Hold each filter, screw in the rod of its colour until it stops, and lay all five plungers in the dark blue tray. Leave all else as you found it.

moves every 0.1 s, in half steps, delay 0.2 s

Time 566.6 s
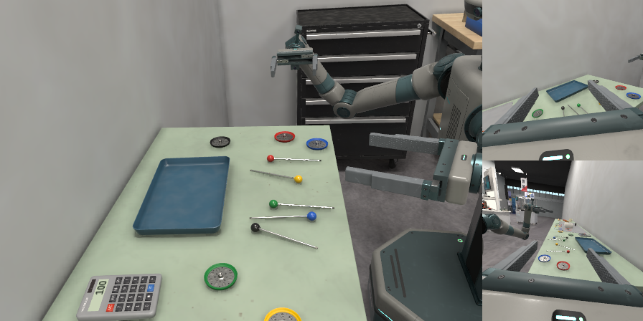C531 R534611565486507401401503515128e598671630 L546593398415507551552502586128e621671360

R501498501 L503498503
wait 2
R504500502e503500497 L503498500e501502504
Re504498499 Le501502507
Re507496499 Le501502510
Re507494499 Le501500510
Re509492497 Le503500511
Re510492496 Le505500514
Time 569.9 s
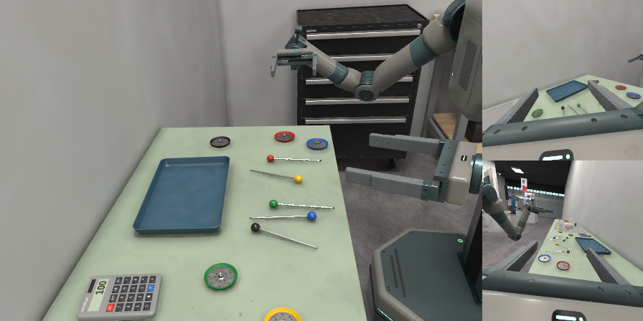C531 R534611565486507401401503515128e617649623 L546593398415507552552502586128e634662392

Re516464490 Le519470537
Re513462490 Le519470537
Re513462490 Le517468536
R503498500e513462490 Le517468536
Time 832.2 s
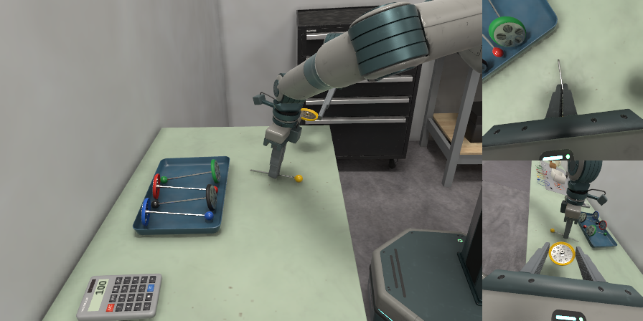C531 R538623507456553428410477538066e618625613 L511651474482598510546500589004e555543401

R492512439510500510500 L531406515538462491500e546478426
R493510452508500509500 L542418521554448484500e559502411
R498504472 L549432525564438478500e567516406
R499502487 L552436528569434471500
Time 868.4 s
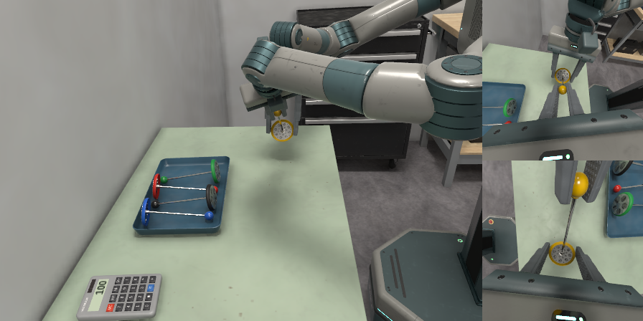C531 R519631497494599488403497522066e573586570 L515606475513571569598483500020e574557376

R501498501500498497500 L504496502520608605500
L504498502520608605500
L504496502520608605500e497522508
R503498503499500499500 L504498502520608605500
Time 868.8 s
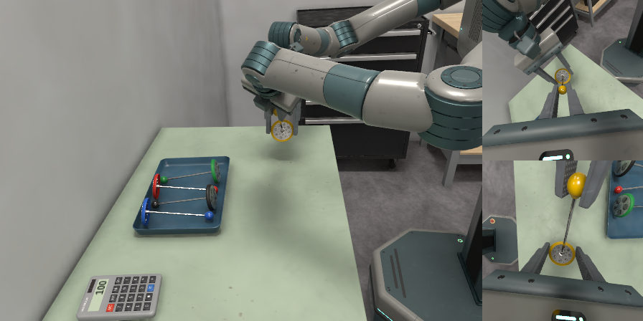C531 R519631496495599487402498520066e573586570 L515606475513571569571542444020e574561377

L504496502520606602500
R503498503499500499500 L504496502520604600500
L503496500515578574500
L503496500509544541500
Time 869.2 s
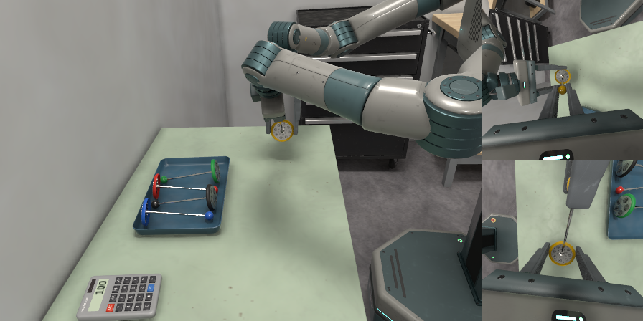C531 R519631497496599487402498520066e573586570 L515606475513571569492570429020e575565377

L503496500504516516500
hold
hold
L503496503
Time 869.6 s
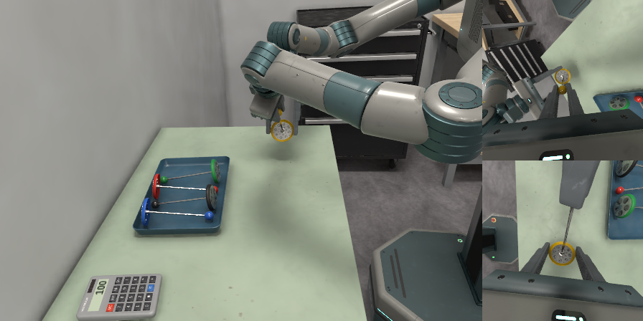C531 R519631496496599487402498519066e573586570 L515606475513571569457567440020e575568378

L503496503501500499513
hold
hold
hold
L504498502496486487500
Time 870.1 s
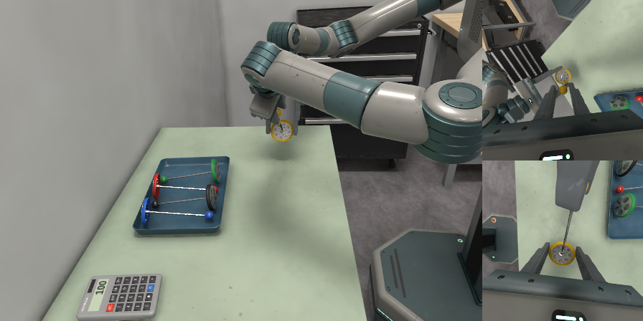C531 R519632497496599487402499520066e573586570 L515606475513571570456567440033e575568378

L504498502491456459500
L501498501486426428500e496480498
L501496501483404406500
L503498500480396398500
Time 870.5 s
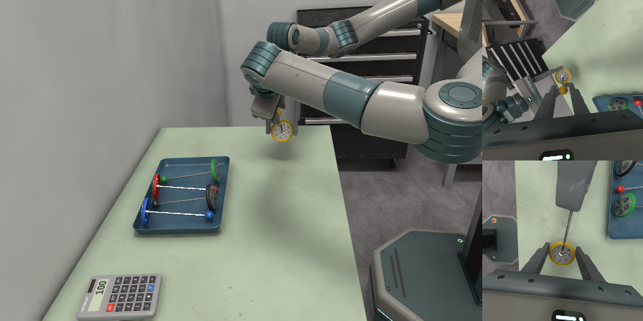C531 R519632497496599487402499520066e573586570 L515606475513571570466569436033e575567378

R501498501500502503500 L503498500479394396500
L504498502480394395500
R501496501500504503500 L503496503480394395500
R503496503500502503500 L503498503480392395500
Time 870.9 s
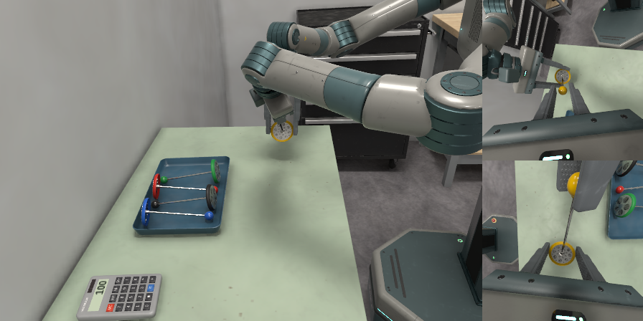C531 R519632497496599487402499520066e573586570 L515606475513571569545558432033e575563377

R503496503500502503500 L503496503479392393500e493472501
R503498503500502503500 L504498502479392393500
R504498502500502503500 L503496500480394395500
R504498502500504503500 L503498500479394396500
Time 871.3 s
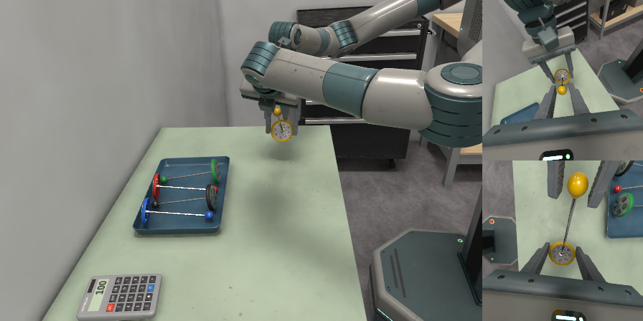C531 R519631497494599487402497522066e573586571 L515606475514571569597506475033e574559377

L501498501479392396500
R501498501501502501500 L501498501479392396500
R501498501501502501500 L503496503480392395500e496474501
R501498501501502504500 L504498502480392395500
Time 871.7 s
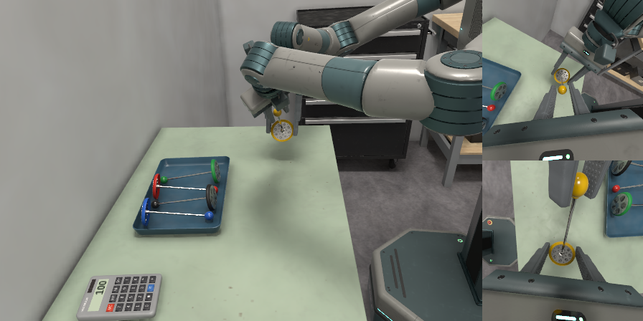C531 R519631497492599488403495523066e573587571 L515606475514571569578449536033e574555376

L503496500480392395500
R503498503500502503500 L504498502479394393500
R504496502500504503500 L503496503480394395500e488470508
L503498503480394395500
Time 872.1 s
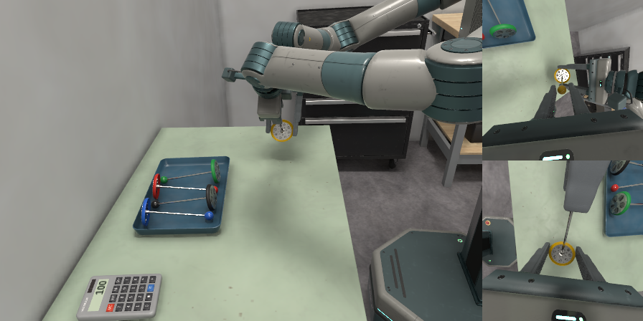C531 R519631497491599489403494524066e573587571 L515606475514570570501430571033e573550376

R503498500500502503500 L501496501479394396500
R501496501500502503500 L503496500477394395500
R501498501500502503500 L503496500477394395500
R503498503500502503500 L501498501477392395500
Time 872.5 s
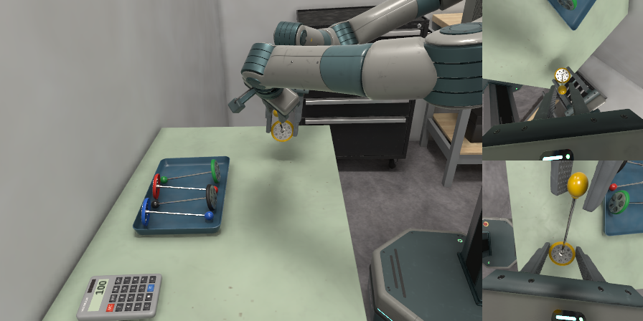C531 R519631497489599489404493526066e573587571 L515606475514570570424462553033e573545376

R503498503500502503500 L503498503479392393500
L503498503480392395500e490464512
L504498502480394395500
L504498502481404405500
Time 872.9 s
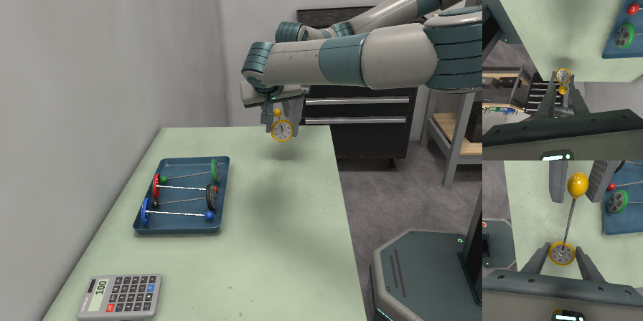C531 R519632497488599489404491527066e574588572 L515606475513571570403522496033e572540377

L504498502486436436500
L501498501492468469500
L501496501497490491500
hold
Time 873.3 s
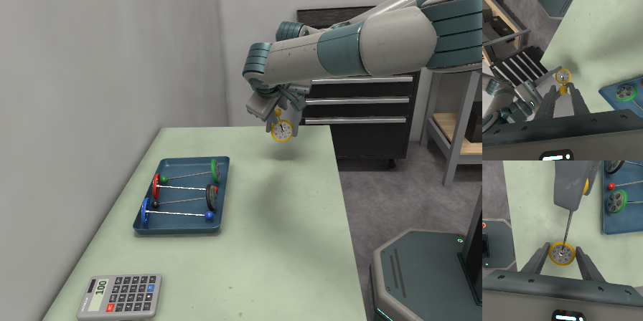C531 R519631497487599489404491527066e574588572 L515606475514570570445564446033e571534378

hold
L504498502500500500467
hold
hold
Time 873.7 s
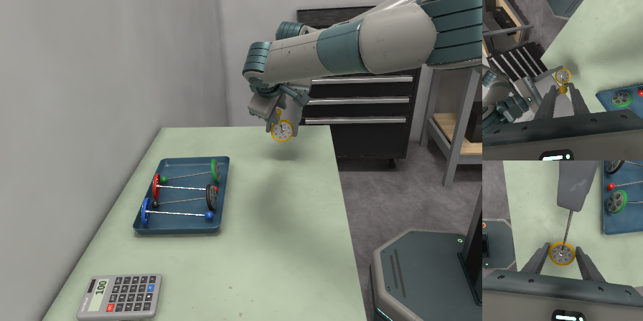C531 R519631497487599489404491527066e574588572 L515606475513571570450565443033e571533378

hold
L503498500500502500500
L504498502504526524500
L503498503511560558500
L503498503516588587500
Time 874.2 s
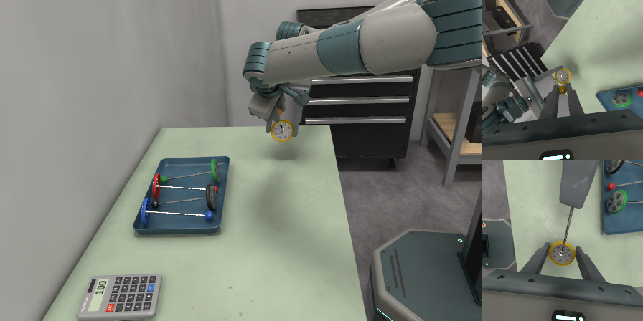C531 R519631497487599489404491527066e574588572 L515606475513570570450565443020e571533378

R503498500499498499500 L504498502520602600500
R503498500500498497500 L504498502521606604500
L504498502521608607500
R501496501500498497500 L503496503521608607500
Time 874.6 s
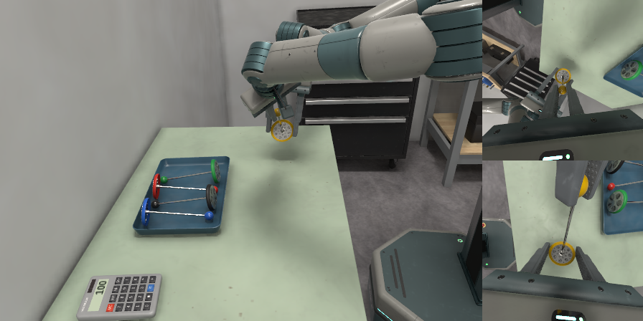C531 R519631497487599489404491527066e574588572 L515606475514571569411539477020e572538377

L503496503523608605500e497530503
R503496503497498497500 L503496503521608604500
R504498502 L503498503521608604500
R504498502499498499500 L503498503520606605500
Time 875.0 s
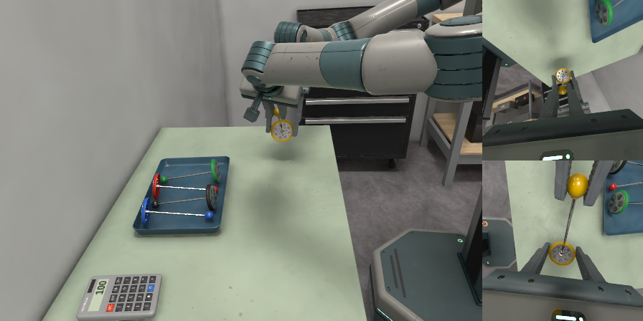C531 R519631497489599489404492526066e573587571 L515606475513571569410479539020e573544376

R504498502500498497500 L504498502523606605500
L504498502523606605500
R503498500500498497500 L504498502523608605500
R501498501499498499500 L503496503523608605500
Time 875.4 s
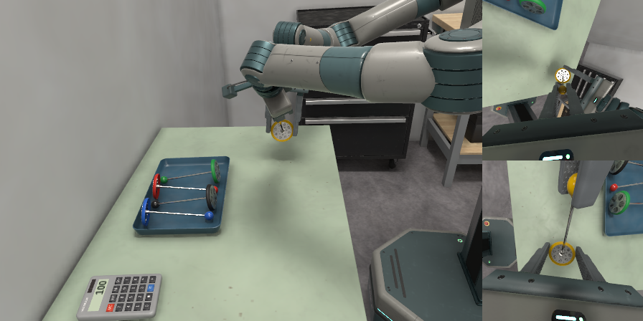C531 R519631497490599489403494525066e573587571 L515606475514571569475435572020e573549376

R501498501497498497500 L503496503523608605500e498524504
L503496503523608605500
R503498503499498499500 L503496503521608604500
R501498501499498499500 L504496502521608604500
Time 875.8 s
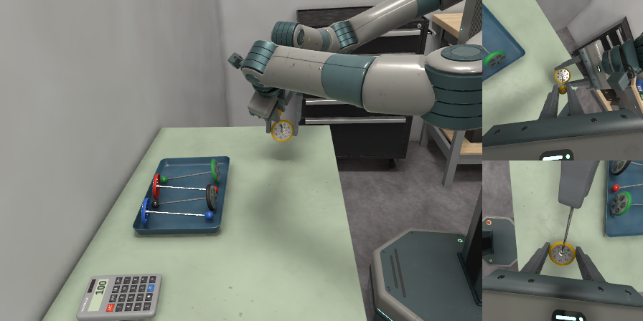C531 R519631497492599488403495524066e573587571 L515606475513571569559438552020e574554376

R501498501500498497500 L504498502521608604500
R501498501500496497500 L504498502521608604500
L504498502521608604500
R503498503499498499500 L504498502520610605500
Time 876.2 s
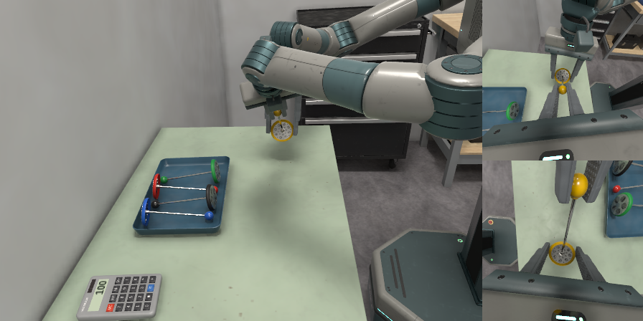C531 R519631497494599488403497522066e573586571 L515606475513571569599487495020e574558376

R503498503499498499500 L504498502520610605500e498524510
L503498503521610607500
R504498502499498496500 L503496503520608608500
L503498503520608605500
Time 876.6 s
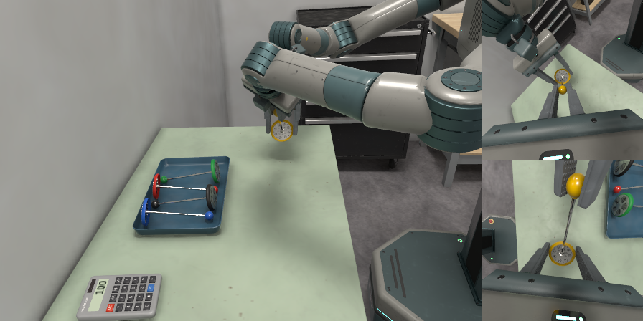C531 R519631497494599488402497521066e573586571 L515606475513571570567545441021e574563377

R504498502499498496500 L504496502520606605500
L501496501516584584500
R504498502500496497500 L503498503510552551500e498508504
hold
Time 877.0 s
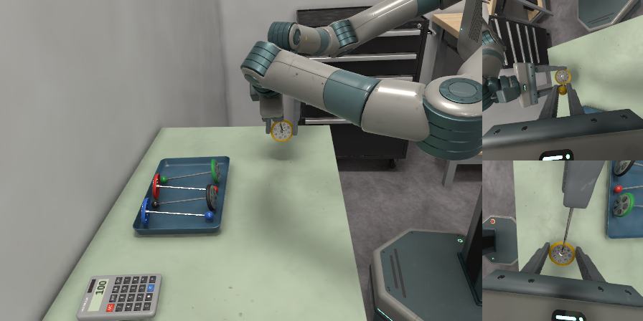C531 R519631497495599487402498521066e573586570 L515606475514571569487571431021e575567378

hold
L501496501
hold
hold
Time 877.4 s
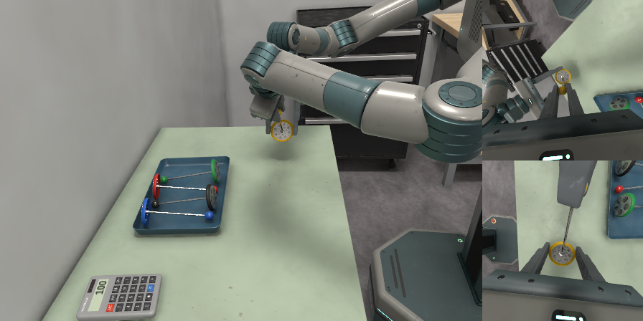C531 R519631497496599487402499521066e573586570 L515606475514571569457568440020e575567378

L503496503500500503522
hold
hold
hold
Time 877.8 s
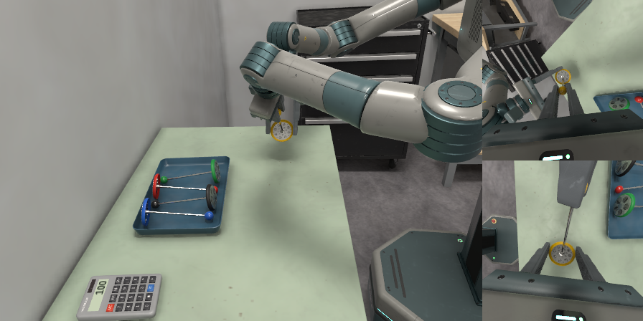C531 R519631497496599487402499520066e573585570 L515606475514571569457568440028e575567378

hold
L503498500497494494500
L504498502496484484500
R503496503500500503500 L506496503490466466500
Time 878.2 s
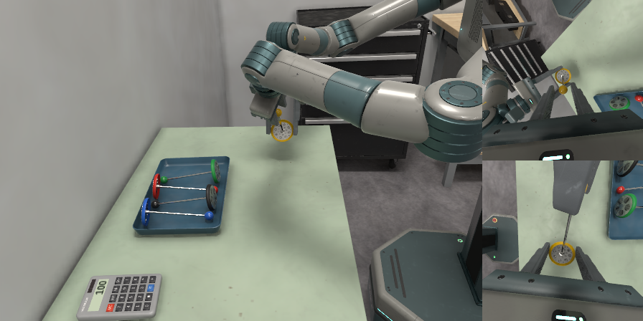C531 R519631497497599487402499519066e573585570 L515606475513571569457567440042e575567378

R504496502497500506500 L511496506484448446500
R510494499491496511500 L525494515480446436500
R517490498484494518500 L543494525478458436500
R524486496480490525500 L560494534479476440500
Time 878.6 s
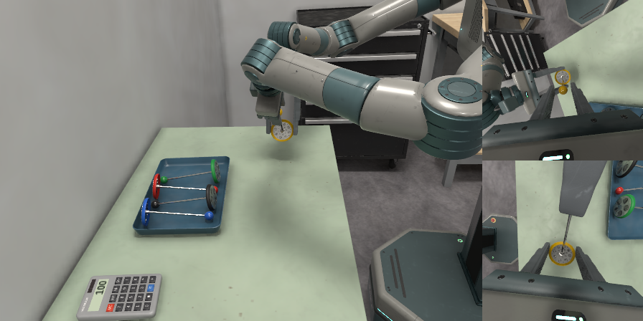C531 R519631496495599487402498519066e573586571 L516606475514572568485569429042e574566378

R530484497475486529500 L570496541482490446500
R533482494472484532500 L571500540487496449500
R533482491472484535500 L570506541494498450500
R533482491471484536500e552562564 L564510538501496452500e484522529
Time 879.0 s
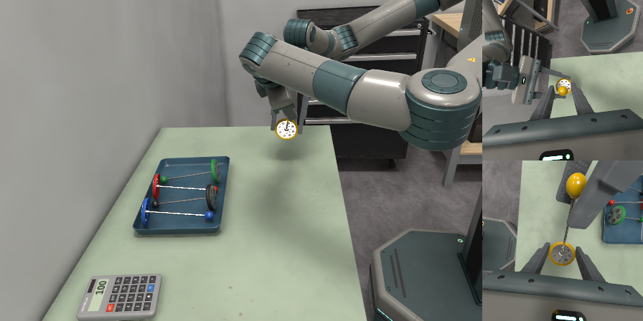C531 R522629496482595475402485514066e576592580 L525605481530572563519560422042e570564382

R533482491472484535500 L560512537507494455500
R533484494472484535500 L553514532512492458500
R533484494475484535500 L547518532517492462500
R528486495479486531500 L536516526518494469500
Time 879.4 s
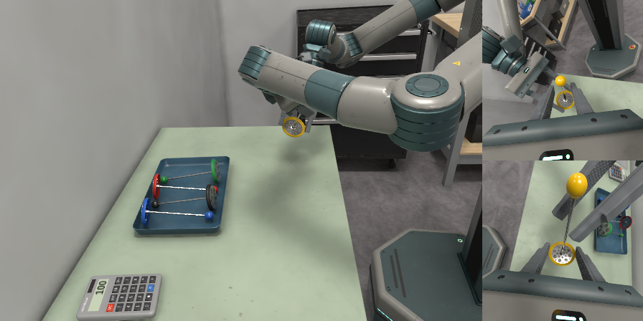C531 R527627494467584458406467509066e584602591 L536607487547561564537552423042e567567387

R521488496484490524500 L526512519516496479500
R514490498488494514500 L515506510512496489500
L508502506506498494460
L504500502503500497460
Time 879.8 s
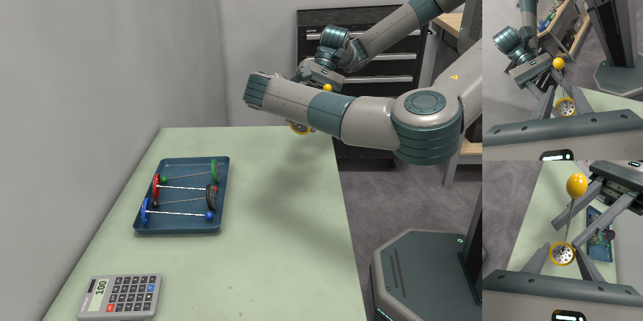C531 R532625493457572446412453507066e593609600 L541610491554546571548552429042e569574388

L503498503500500500475
L501498501500500500500
hold
hold
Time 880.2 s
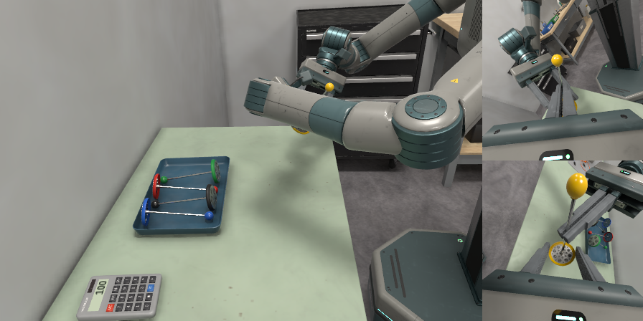C531 R532624493456570444413452508066e595611601 L541610491554544572550552431004e570576388

R503498503501500501539
hold
hold
hold
R503496503
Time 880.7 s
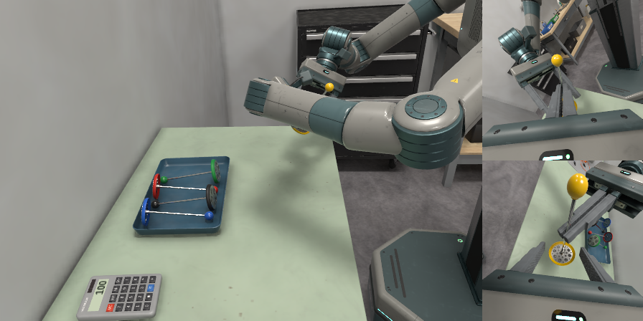C531 R532624493456570444413451507104e595611601 L541610491554544572550552431004e570576388

R508490509
R515478516 L501494499
R526462530 L493482490
R532450539 L476472481498498504500
R532452539 L444474476495496518500
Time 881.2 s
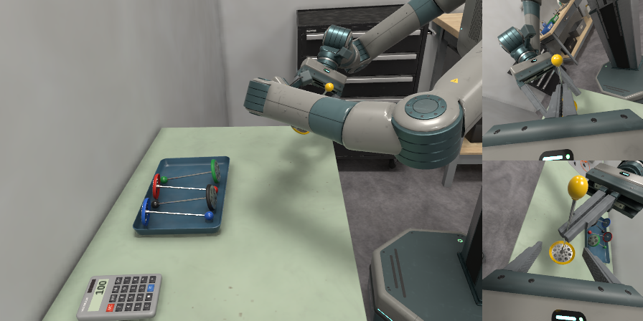C531 R533623494456570445413451507105e595610602 L541610491554544572550552431004e570576388

R525462529 L411486477491494534500
R515480516 L379510486483492552500
R507490507 L359532496477490563500e465464530
L349544503473488570500e462464536
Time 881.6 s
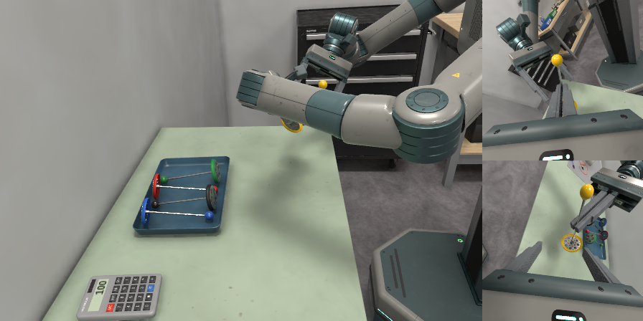C531 R537616500455570445413451507105e595608607 L533607488549550572547555430004e569573388

L344548505470490573500
L343546503467492573500
L342546502464494573500
L342546502461494570500
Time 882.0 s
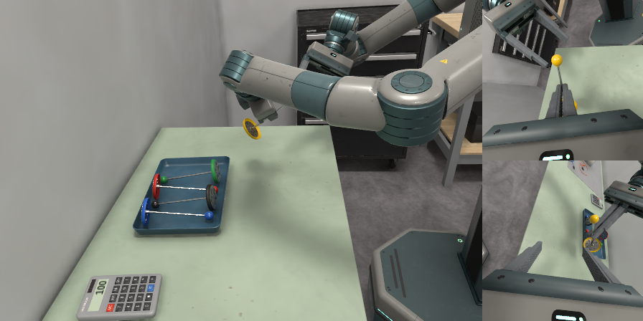C531 R538615501456570445413451507105e595607608 L509613487523572565529559425004e563567393

L340544500459496570500
L342542499456496567500
L346540498453496564500
L359542496455496557500
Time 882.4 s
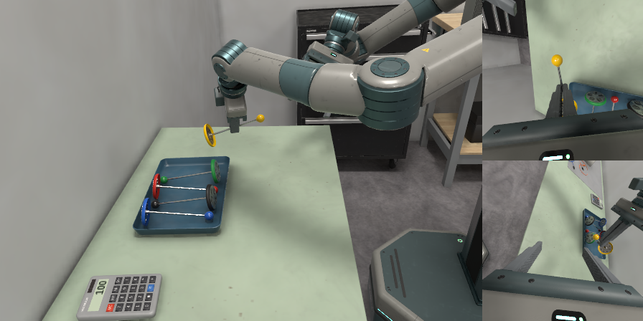C531 R538615501456570445413451507105e595607608 L482622487489587548510549414004e557564402

L380550496459498550500
L418570492472498535500
L456586489484498521500
L485590487493498510500
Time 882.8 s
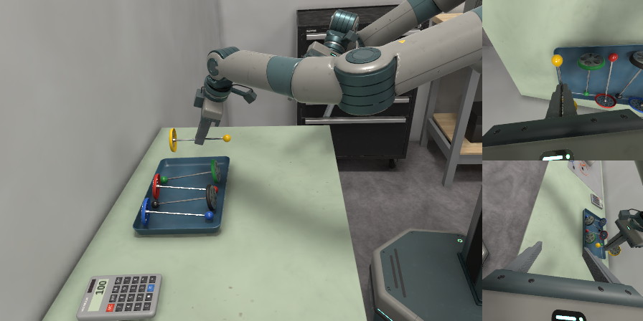C531 R538615501456570445413451507105e595607608 L457629486460588525498527404004e551563415

L499578487497500506500
L503554492
L503530494
hold
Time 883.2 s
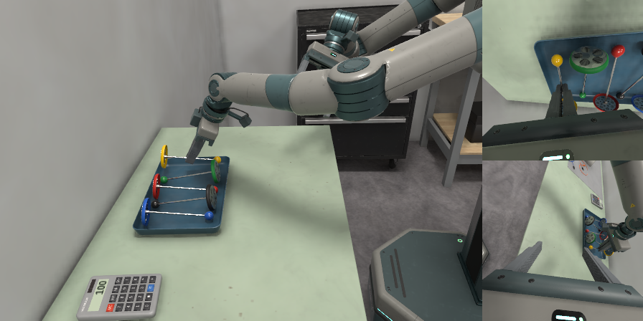C531 R538615501456570445413451507105e595607608 L451644484452586519497520402004e551570420

hold
hold
L503498503500500500513
hold
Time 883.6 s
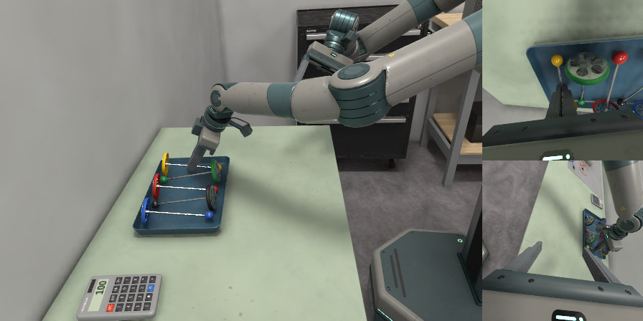C531 R538615501456570445413451507105e595607608 L451648483451585519497520402004e551572420

hold
hold
L503496500
L507490499
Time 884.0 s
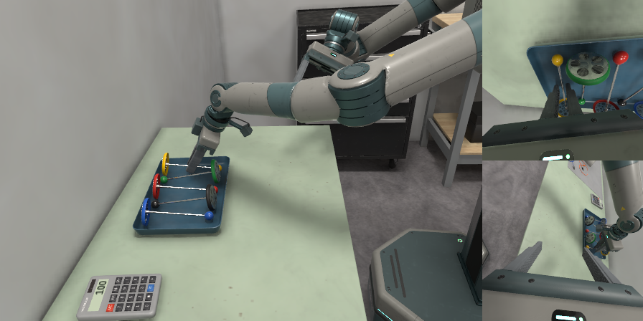C531 R538615501456570445413451507105e595607608 L451648483452585519497520402017e551572420

L513478496
L521450493
L531420489500500500540
L551396487500500500540
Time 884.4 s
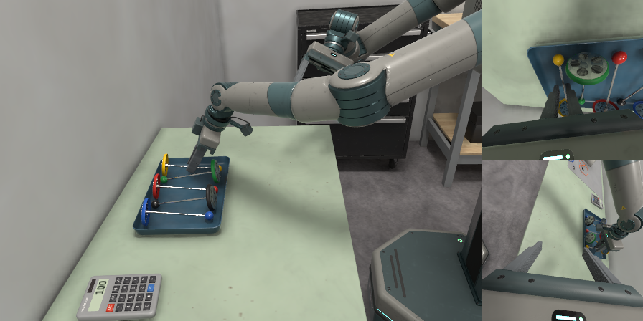C531 R538615501456570444413451507105e595607608 L452647483452585519497520402017e551572419

L572390486500500500540
L598394487500500500523
L616406486
L629414485e535456420
